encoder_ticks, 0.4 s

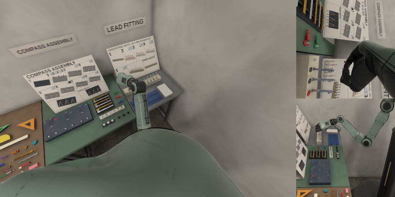R joints -23 12 117 28 -67 -78, 614 322 933, 76 16 -64, -4 98 20, 0, tips 22 47 129, 25 63 130, 8 53 78, -13 51 69. Torso joints 563. Base. Head 14 56. Camera 99 17 1531, 54 14 -83, 25 -97 0
1783,2183,3374,2366,1290,1164,0,22,47,129,25,63,130,8,53,78,-13,51,69,563,0,0,2048,2211,2687

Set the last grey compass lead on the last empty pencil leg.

1820,2184,3359,2461,1254,1082,0,22,51,127,25,60,129,8,53,78,-13,51,69,563,0,0,2048,2211,2687
